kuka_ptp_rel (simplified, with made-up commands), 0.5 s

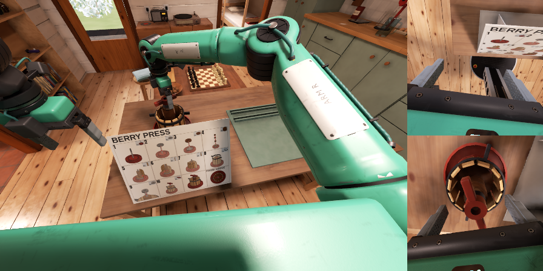R joints 106 -7 -111 57 -63 79 123, 658 129 226, -1 1 -100, -90 -44 0, 104. L joints 110 72 -80 137 -64 104 -110, 349 299 336, 0 -1 -100, 1 -100 1, 110. Torso joints 632. Base. Camera 130 -3 616, 61 -5 -79, -8 -100 0

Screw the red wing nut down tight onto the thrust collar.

R: PTP_REL {A1 4.03, A2 12.91, A3 0.27, A4 23.64, A5 -3.58, A6 -4.44, A7 -3.91}
L: PTP_REL {A1 -0.03, A2 0.36, A3 0.03, A4 0.05, A5 -0.03, A6 0.01, A7 -0.31}
